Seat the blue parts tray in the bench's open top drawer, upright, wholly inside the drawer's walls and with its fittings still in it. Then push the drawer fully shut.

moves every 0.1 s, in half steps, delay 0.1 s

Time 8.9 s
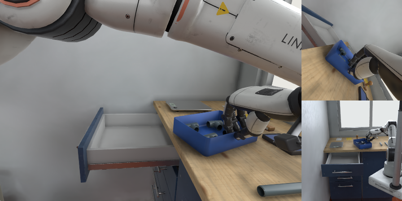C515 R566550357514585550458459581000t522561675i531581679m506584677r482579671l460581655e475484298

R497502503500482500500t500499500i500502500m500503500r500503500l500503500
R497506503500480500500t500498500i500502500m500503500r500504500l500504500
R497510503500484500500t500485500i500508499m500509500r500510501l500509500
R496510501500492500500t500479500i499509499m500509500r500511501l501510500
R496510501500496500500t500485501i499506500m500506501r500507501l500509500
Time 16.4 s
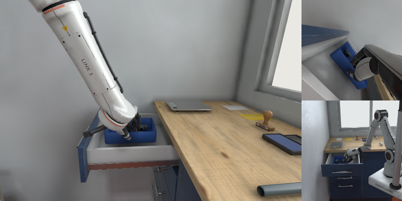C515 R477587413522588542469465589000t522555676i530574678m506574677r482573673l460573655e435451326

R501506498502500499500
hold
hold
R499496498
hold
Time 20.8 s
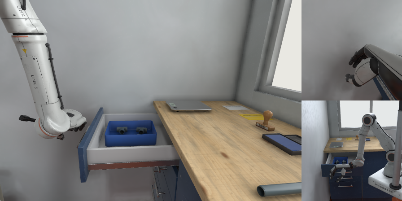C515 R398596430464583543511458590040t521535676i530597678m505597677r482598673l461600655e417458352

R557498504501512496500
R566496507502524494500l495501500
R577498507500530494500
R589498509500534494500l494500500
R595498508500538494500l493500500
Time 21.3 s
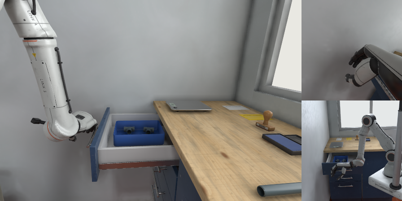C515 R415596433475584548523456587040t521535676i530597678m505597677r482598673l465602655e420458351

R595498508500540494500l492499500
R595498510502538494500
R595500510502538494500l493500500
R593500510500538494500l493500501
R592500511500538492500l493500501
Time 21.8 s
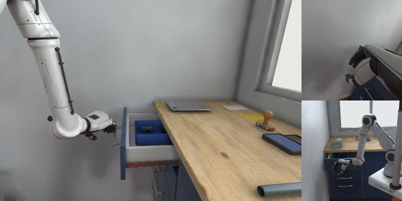C515 R441596436498585553547454575040t521535676i530597678m505597677r482598673l461600655e421459351

R592498511500536492500l494501501
R590498511500536492500
R590498511500536492500l495502500
R588498512502536492500
R588498512502536492500l496503500
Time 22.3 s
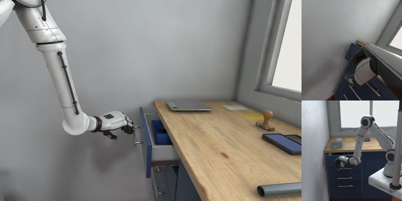C515 R464597439519584550564450559040t521535676i530597678m505597677r482598673l459599655e422462354

R582498511500532492500
R572496510500526492500l497504500
R558496507500518494500l498504500
R547496504l499504500
R541496502501504498500
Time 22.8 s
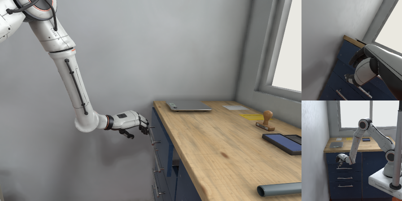C515 R486597443536582543574446540040t521535676i530597678m505597677r483597672l458599655e425468359

R534496503l499503500
R528498503r500501500l499503500
R524498502l501501500
R519498499l503499500
hold
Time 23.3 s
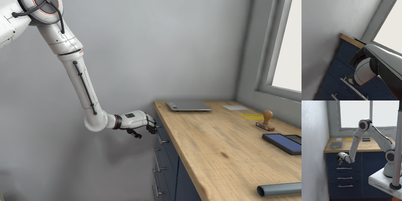C515 R494596444537582543574446539040t521535676i530597678m505597677r483597672l459600655e428469359

R506500500r499502501
Rr499503501l500503500
Rr498504501l500504500
R494498498t500495500i500505500m500506500r498510501l500510500
R473496493t500490500i500511500m500511500r498517501l501512500
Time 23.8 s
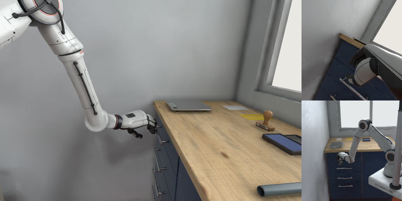C515 R494596444538582543574445539042t521535676i530598678m505598677r482597672l461601655e428470359

R446486486t500485500i500515500m500516500r499518501l500518500
R419472479t500483500i500517500m500517500r500520500l500519499
R408460474t500482500i500517500m500517500r501516500l499517499
R409454470t500482500i500517500m500517500r501515499l499513498
R419452471t500482500i500517500m500517500r501514500l500511497
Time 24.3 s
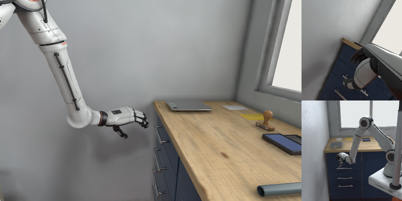C515 R477590439538582543574445539089t521512677i530622678m505622678r482625673l461628654e419463356

R436460475t500483500i500514500m500517500r500515500l500512495
R459474483t500485500i500512500m500517500r500513500l500513494
R480486491t500487499i500508500m500513500r500511500l499510495
Ri500506499r500509500
Ri500506498
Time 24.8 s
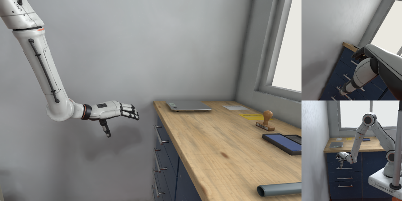C515 R465583434538582543574445539136t521486676i530644678m505648678r482646673l460646647e410455349

hold
hold
Ri500501500
hold
hold
hold
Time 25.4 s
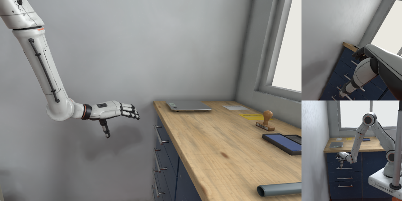C515 R465583435537582543574446539136t521484675i530649677m505649678r482650673l460647646e410454349

hold
hold
hold
hold
hold
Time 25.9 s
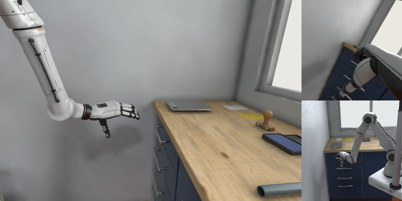C515 R465583435537582543574446539136t521484675i530649677m505649678r482650673l460647646e410454349

hold
hold
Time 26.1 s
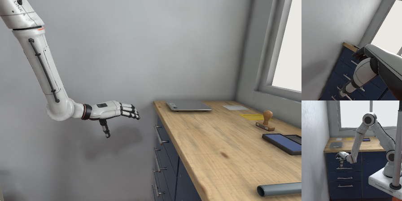C515 R465583435537582543574446539136t521484675i530649677m505649678r482650673l460647646e410454349

hold
hold
hold
hold
hold
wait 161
done
